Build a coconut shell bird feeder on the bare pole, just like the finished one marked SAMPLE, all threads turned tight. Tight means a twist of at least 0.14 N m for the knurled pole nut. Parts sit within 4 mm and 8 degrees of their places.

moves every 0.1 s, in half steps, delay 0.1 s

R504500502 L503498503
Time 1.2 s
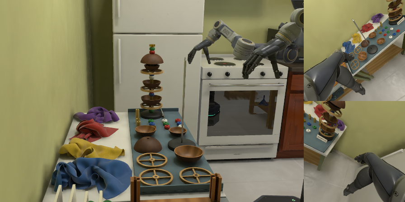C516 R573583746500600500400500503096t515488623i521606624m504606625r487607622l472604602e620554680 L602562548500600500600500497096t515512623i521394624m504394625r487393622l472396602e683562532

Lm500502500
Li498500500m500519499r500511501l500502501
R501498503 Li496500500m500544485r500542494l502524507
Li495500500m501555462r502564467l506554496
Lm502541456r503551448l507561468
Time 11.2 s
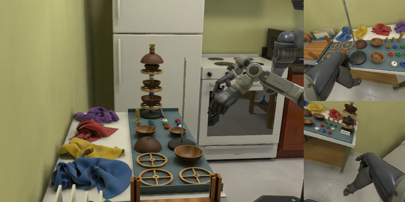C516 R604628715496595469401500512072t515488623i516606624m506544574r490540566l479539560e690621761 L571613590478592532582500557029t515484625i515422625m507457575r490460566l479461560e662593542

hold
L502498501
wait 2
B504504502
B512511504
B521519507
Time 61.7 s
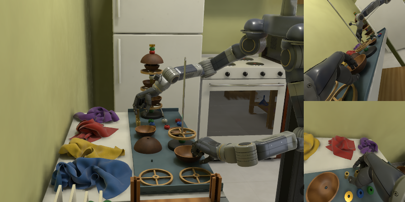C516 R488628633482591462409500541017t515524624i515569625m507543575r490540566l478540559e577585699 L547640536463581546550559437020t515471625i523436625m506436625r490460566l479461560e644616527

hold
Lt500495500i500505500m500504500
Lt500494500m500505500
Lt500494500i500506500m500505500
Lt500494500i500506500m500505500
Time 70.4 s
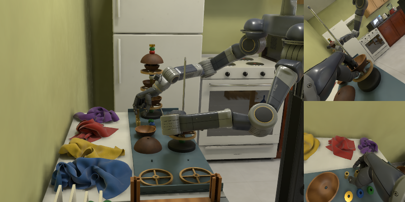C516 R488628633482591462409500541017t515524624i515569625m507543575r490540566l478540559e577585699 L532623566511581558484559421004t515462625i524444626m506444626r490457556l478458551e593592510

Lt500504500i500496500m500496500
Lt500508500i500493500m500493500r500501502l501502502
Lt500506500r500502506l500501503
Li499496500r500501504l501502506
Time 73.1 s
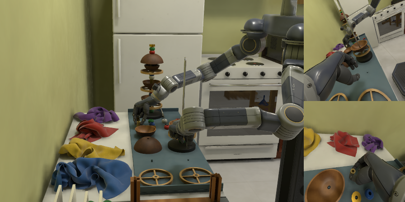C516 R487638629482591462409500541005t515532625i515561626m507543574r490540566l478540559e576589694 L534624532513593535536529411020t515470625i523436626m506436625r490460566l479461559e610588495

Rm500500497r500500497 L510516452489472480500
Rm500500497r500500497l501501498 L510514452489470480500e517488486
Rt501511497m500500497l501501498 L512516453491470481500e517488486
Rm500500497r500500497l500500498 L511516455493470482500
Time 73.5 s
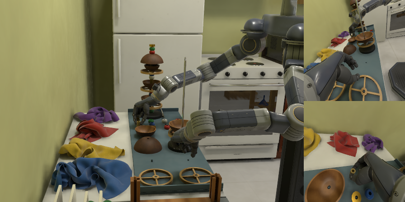C516 R487638629482591462409500541003t515534624i516560625m507543571r490540562l479540556e576589694 L536627521519593531558515420020t515470625i523436626m506436625r490460566l479461559e615586492

Rm500500497r500500497l500500498 L511518459495472482500
L511518465497476483500
Rm500500497r500501497l500501498 L510520478497484488500
L507518490498490495500
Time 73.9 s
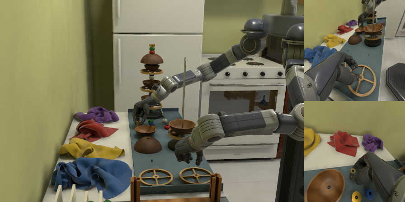C516 R487638629482591462409500541004t515534624i516560625m507544567r490540559l479540553e576589694 L539631512525591532575503434020t515470625i523436626m506436625r490460566l479461559e619586491

Rm500500497l500501498 L505510498499496497500
hold
Rm500501498r499501499
hold
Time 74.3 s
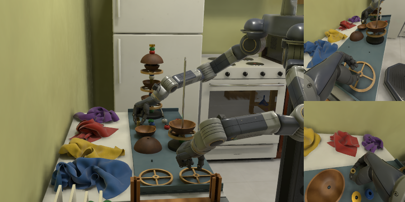C516 R487638629482591462409500541004t515534624i516560625m507544564r490541557l478542551e576589694 L539634510527591533578500437020t515470625i523436626m506436625r490460566l479461559e619586491

hold
Rr500502499
hold
L499498502
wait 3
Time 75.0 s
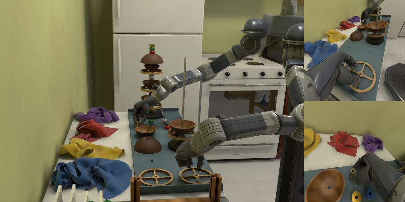C516 R486638629482591462409500541004t515534624i516560625m507545563r490543556l478542551e576589694 L539634511527591533578500437020t515470625i523436626m506436625r490460566l479461559e619586491

Lt500501500i500498500m500501500
Lt500510501i500488502m500508494
Lt500524502i498473502m499519477
Lt501532500i496466499m500520461
Lt501530498i493472496m500511459
Lt500521496i494485496m501503476
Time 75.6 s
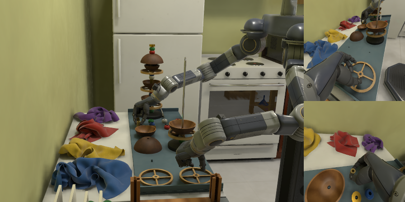C516 R487638629482591462409500541004t515534624i516560625m507545563r490543556l478542551e576589694 L539634511527591533578500437045t515492627i522410628m505454602r490460566l479461559e619586491

Li496494498m501501491
Lm500499496
hold
Lm500499497
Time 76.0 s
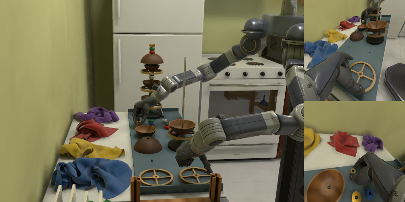C516 R487638629482591462409500541004t515534624i516560625m507545563r490543556l478542551e576589694 L539634511527591533578500437071t515512623i516395624m506458577r490460566l479461559e619586491

hold
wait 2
Rt502512497
hold
hold
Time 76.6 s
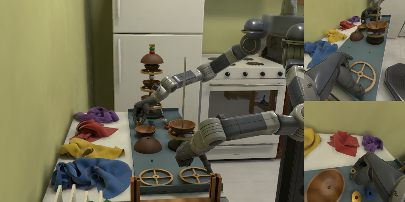C516 R487638629482591462409500541004t516534624i516560625m507545563r490543556l478542551e576589694 L539634511527591533578500437072t515513623i516395624m506457574r490460566l479461559e619586491

hold
hold
R501486503 Lt500488502i499506502
R502470501 Lt500482502i499512502
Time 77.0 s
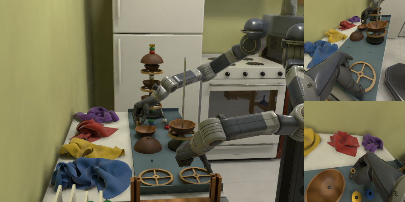C516 R487638629482591462409500541004t516534625i516561625m507545563r490543556l478542551e576589694 L539634511527591533578500437072t515513623i516395624m506457574r490460566l479461559e619586491

R506446496500498500500e486474511 Lt500484501i500512501
R512426492500496500500e483466514 Lt500489500i500508500
R521412481500492500500e483464514 Lt500489499i500503498
R531406470500488500500e481462509 Lt500486500i500506499
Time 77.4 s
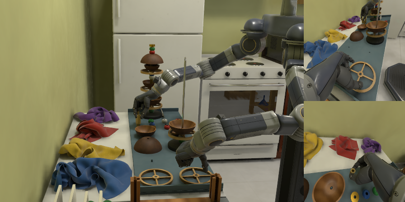C516 R488628628483591461408499540004t516534625i516561625m507545563r490543556l478542551e574584696 L539634511527591533578500437046t515494625i515410627m506457574r490460566l479461559e619586491

R539406462500486500500e480462506 Lt500487500i500509499
R543410458500484500500e478462501 Lt500497500i500511500
R545414457501482498500e477460498 Lt500499500i500512500
R545412457498482499500e476458496 Lt500499500i500505500
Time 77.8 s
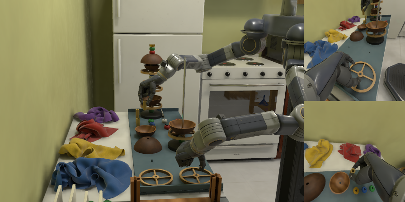C516 R495608620486591460405499531004t516534625i516561625m507545563r490543556l478542551e570576698 L539634511527591533578500437028t515481624i515419625m506457574r490460566l479461559e619586491

R545412457498482499500e474458491 Lt500498500i500505500
R545412457500482500500e473456488 Lt500501500i500501500
R547412457500482500500e472452483 Lt500497499i500506499
R548412460500484500500e473450482 Lt500498500i500502500
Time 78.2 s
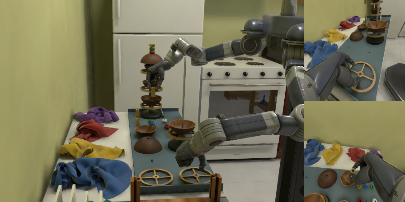C516 R505589610492591459402499518004t516534625i516561625m507545563r490543556l478542551e565567697 L539634511527591533578500437025t515481624i515426625m506457574r490460566l479461559e619587491

R548412460500484500500e473450477 Lt500496500i500504500
R548412460499484497500e474450471 Lt500500501i500499500
R548414460499484497500e475450467
R550414461500482500500e478448466 Lt500501500i500499500
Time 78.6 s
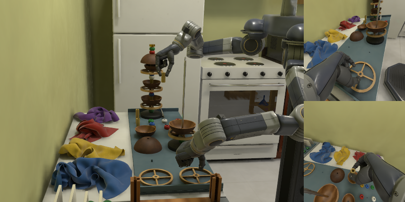C516 R516570601497591458400500506004t516534625i516561625m507545563r490543556l478542551e559556692 L539634511527591533578500437020t515478624i515429625m506457574r490460566l479461559e619586491

R551414459500482500500e479448464
R550414461500484500500e482446461
R547420464500486500500e486448463
R542430468498486499500e490452463
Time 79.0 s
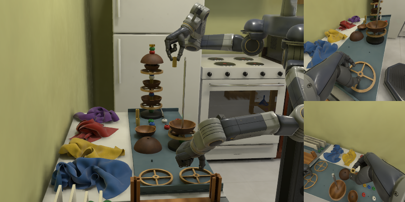C516 R526551592503591458400500493004t516534625i516561625m507545563r490543556l478542551e555544684 L539634511527591533578500437022t515479624i515428625m506457574r490460566l479461559e619587491

R534450478498490499500
R520470489500494500500
R511486496500496500500
R504494502
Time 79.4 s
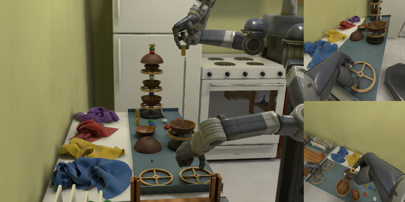C516 R533540586506591459401500486004t516534625i516561625m507545563r490543556l478542551e553536678 L539634510527591533578500437022t515479624i515428625m506457574r490460566l479461559e619586491

R501498503t500511496
hold
hold
hold
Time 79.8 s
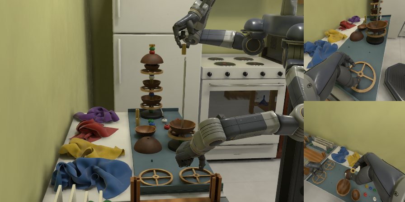C516 R533540586506591459401500485004t516534624i516561625m507545563r490543556l478542551e553536678 L539634511527591533578500437022t515479624i515428625m506457574r490460566l479461559e619586491

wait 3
R502500505
hold
hold
R503498503
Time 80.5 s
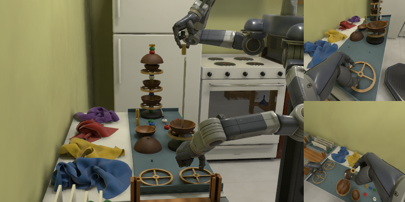C516 R533540586506591459401500485004t516534624i516561625m507545563r490543556l478542551e553536678 L539634510527591533578500437022t515479624i515428625m506457574r490460566l479461559e619586491

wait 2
R505500493
R505500483
R506500476
R508500477
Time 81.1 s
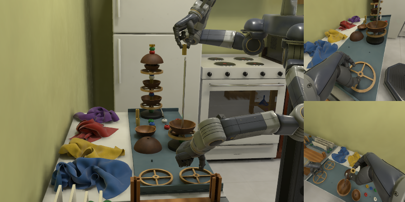C516 R534540584506591458401500485004t516534624i516561625m507545563r490543556l478542551e553535676 L539634511527591533578500437022t515479624i515428625m506457574r490460566l479461559e619586491

R506500485
R505502493
R503506499
R503508503
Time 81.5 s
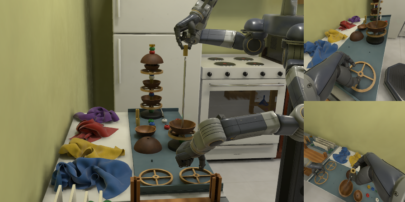C516 R535540580506591459401500485004t516534624i516561625m507545563r490543556l478542551e552535673 L539634510527591533578500437022t515479624i515428625m506457574r490460566l479461559e619586491

R503508503
R503508503
hold
hold
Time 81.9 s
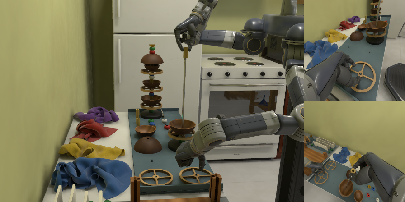C516 R535542580506591458401500485004t516534624i516561625m507545563r490543556l478542551e552536673 L539634511527591533578500437022t515479624i515428625m506457574r490460566l479461559e619586491

hold
R501512503
R501532503
R501560503e502532516
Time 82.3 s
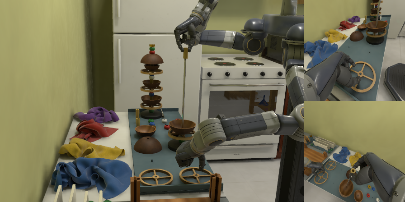C516 R535543580506591459401500485004t516534624i516561625m507545563r490543556l478542551e552537674 L539634510527591533578500437022t515479624i515428625m506457574r490460566l479461559e619586491

R503584503e503548523
R503600503e506562522
R503610503e509566519 L503498503
R501612503e512570523
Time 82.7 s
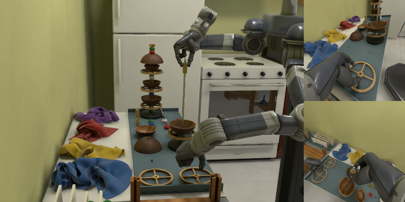C516 R535561580506591458401500485004t516534624i516561625m507545563r490543556l478542551e552547677 L539634510527591533578500437022t515479624i515428625m506457574r490460566l479461559e619586491

R504612502e515568520
R503612503e519568517
R503610503e522566514
R503612503e525564513
